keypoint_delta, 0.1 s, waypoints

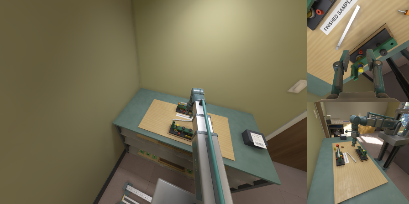R 300 668 557, 0 100 0, 49 0 -87, 40. Base. Camera 844, 0 69 73, 100 0 0

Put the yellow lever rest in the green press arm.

R600493564477501476524501522 B500500500
